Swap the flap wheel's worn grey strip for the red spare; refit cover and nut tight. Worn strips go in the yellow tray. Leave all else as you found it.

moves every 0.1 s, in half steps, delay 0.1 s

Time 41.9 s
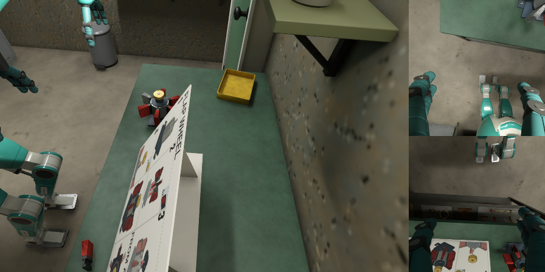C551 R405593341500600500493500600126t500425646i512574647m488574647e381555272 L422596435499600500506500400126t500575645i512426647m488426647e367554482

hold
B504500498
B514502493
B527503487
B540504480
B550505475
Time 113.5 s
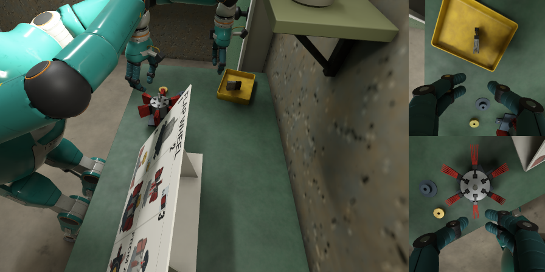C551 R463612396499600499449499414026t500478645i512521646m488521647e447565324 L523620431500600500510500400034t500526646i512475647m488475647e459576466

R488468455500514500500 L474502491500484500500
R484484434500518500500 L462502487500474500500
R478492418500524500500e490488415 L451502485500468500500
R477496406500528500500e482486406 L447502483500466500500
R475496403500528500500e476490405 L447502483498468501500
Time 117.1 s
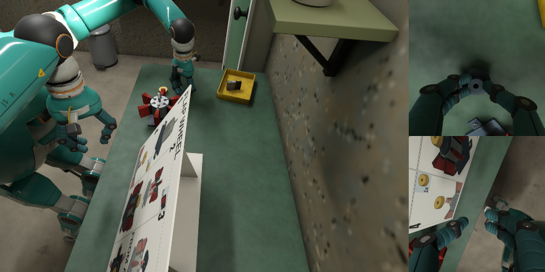C551 R447606331500600500407500463026t500478645i512521646m488521647e421563261 L492643421500600500572500430016t500517645i512484646m488484646e450581482

hold
hold
L500480500
L500458500
L500434500e493474497
L500416500500498500500e492468496
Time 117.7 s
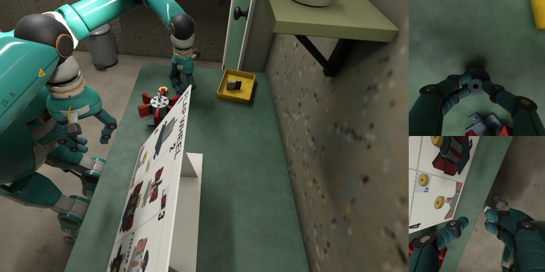C551 R447606331500600500407500463026t500478645i512521646m488521647e421563261 L492635421500600500572500430016t500517645i512484646m488484646e450578481

L498404497500496500500e493462490
L494404492500494500500
L487420477500486500500
L478440464500476500500
L474462455500470500500
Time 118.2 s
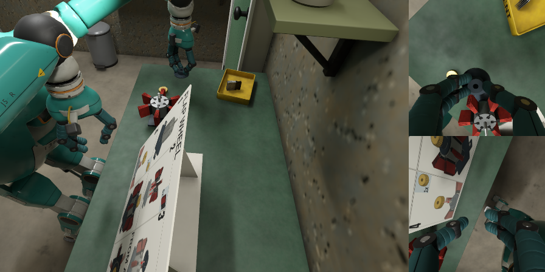C551 R447606331500600500407500463026t500478645i512521646m488521647e421563262 L490614417500600500578500437016t500517645i512484646m488484646e449569477

L471478447500466500500
L470490445500464500500
L468498447499464503500
L469500448498464501500
L471500447500464500500
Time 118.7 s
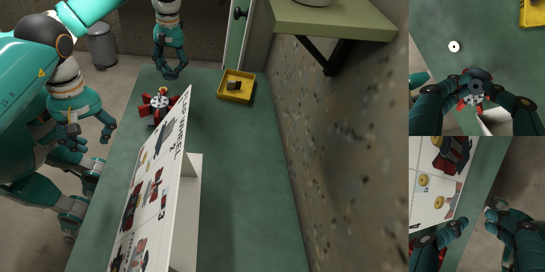C551 R447606330500600500407500463026t500478645i512521646m488521647e421563262 L482610403500600500594500465016t500517645i512484646m488484646e453565469

L471500450500464500500e508480466
L473502453498468501500e506482469
L481512465498476501500e506490477
L488520479500486500500e505498487
L495514493500494500500e504504495
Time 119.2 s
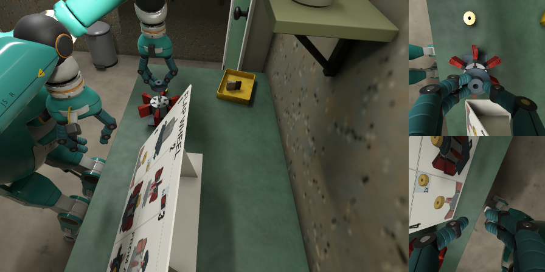C551 R447606330500600500407500463026t500478645i512521646m488521647e421563262 L475611391500600500600500492016t500517645i512484646m488484646e455562462

L499504498
hold
hold
L502506499
L502512499
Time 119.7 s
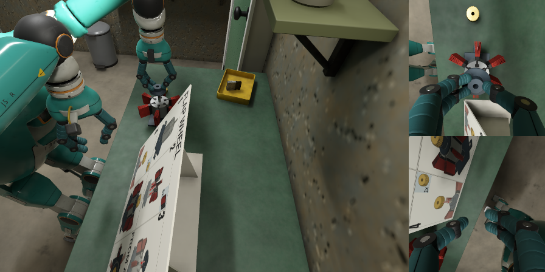C551 R447606330500600500407500463026t500478645i512521646m488521647e421563262 L475613390500600500600500494016t500517645i512484646m488484646e455562462

L502512499
L502508499
L500508500
L500508500
hold
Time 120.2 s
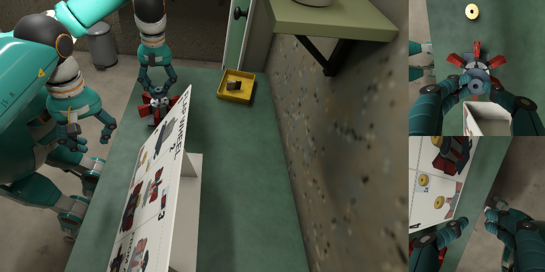C551 R447606330500600500407500463026t500478645i512521646m488521647e421563261 L475616390500600500600500494016t500517645i512484646m488484646e456564462

L500502500
hold
hold
L500504500
L500510500
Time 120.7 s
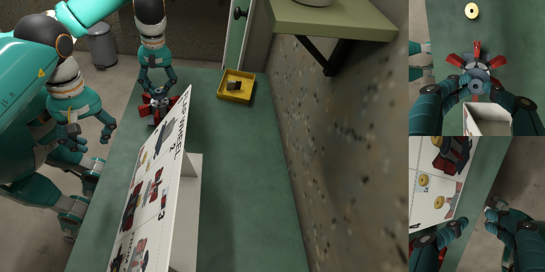C551 R447606330500600500407500463026t500478645i512521646m488521647e421563261 L475617390500600500600500494016t500517645i512484646m488484646e456564462

L498522501
L498530501t500487495i500509497m500510497
L500520500
hold
L500500500t500488495
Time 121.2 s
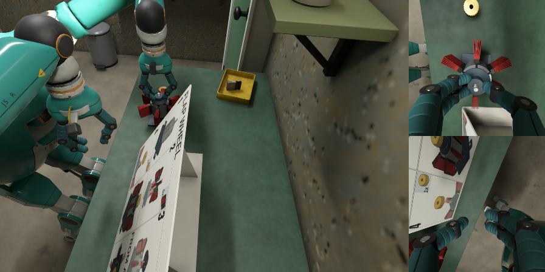C551 R447606331500600500407500463026t500478645i512521646m488521647e421563262 L475622390500600500600500494016t500517645i512484646m488483646e457566462

hold
hold
L500504500
L500510500
L500512500
L500508500
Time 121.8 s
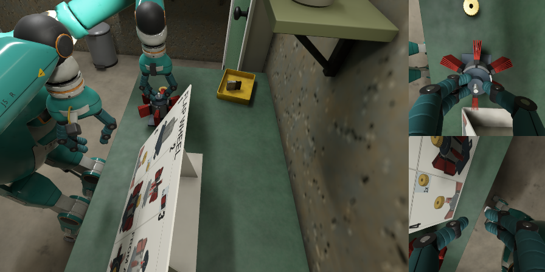C551 R447606330500600500407500463026t500478645i512521646m488521647e421563262 L475623390500600500600500494016t500517645i512484646m488483646e457567462

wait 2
Lt500494498i500505499m500505499
L500502500t500499500i500501500m500500501
Lt500501500i500498500m500498500
Lt500503500i500497500m500497500
Lt500503500i500496500m500496500
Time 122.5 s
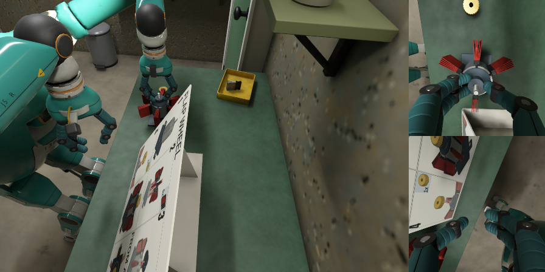C551 R447606330500600500407500463026t500478645i512521646m488521647e421563262 L475624390500600500600500494019t500519645i512482647m488482647e457567462

Lt500505500i500494500m500494500
Li500493500m500493500
Lt500503500i500493500m500493500
L500502500m500494500
Li500496501
